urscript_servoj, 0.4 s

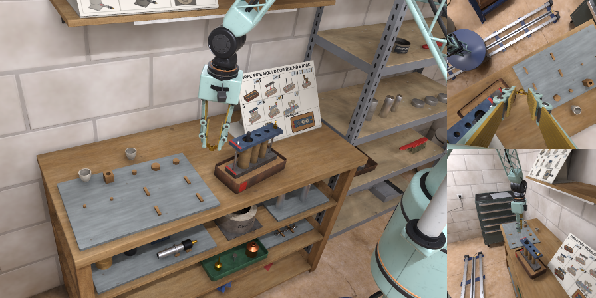R joints -38 39 113 2 27 -107, 586 438 209, 0 2 -100, 60 80 2, 35. Torso joints 235. Camera -273 1015 947, 65 -47 -59, -51 -85 11
servoj([-0.6606, 0.6780, 1.9753, 0.0298, 0.4744, -1.8646])
rq_move(205)
set_torso([0.235])

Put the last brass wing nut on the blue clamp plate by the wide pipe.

servoj([-0.5666, 0.6077, 2.0622, 0.0196, 0.4768, -2.2430])
rq_move(219)
